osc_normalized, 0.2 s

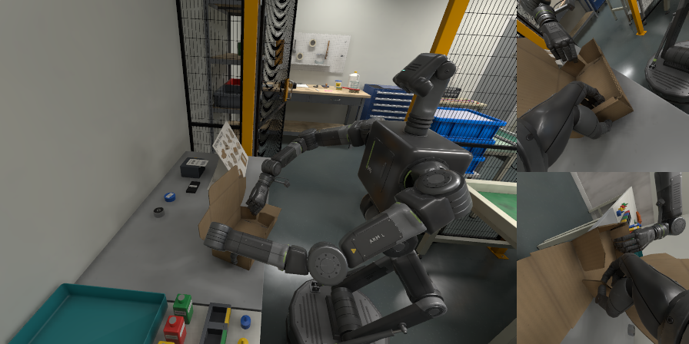R 498 -96 849, 47 2 -88, -4 100 0, 0, tips 18 36 106, 19 50 108, 7 45 63, -10 43 56, -22 42 51. L 527 139 830, 0 0 -100, 29 96 0, 27, tips 15 -27 123, 21 -67 125, 4 -71 124, -12 -72 121, -27 -69 109. Base. Camera 451 715 1523, 3 -87 -49, -100 -6 5

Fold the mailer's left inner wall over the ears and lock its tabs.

[0.000, 0.000, 0.000, 0.000, 0.000, 0.000, 0.99, 0.000, 0.000, 0.000, 0.000, 0.000, 0.000, 0.000, 0.000, 0.000, 0.000, 0.000, 0.000, 0.000, 0.000, 0.000, 0.002, 0.005, 0.012, -0.003, -0.003, 0.015, 0.78, 0.000, -0.012, -0.007, -0.005, 0.013, -0.006, 0.000, 0.006, -0.004, 0.000, 0.000, 0.000, 0.000, 0.000, 0.000, 0.000, 0.000, 0.000]
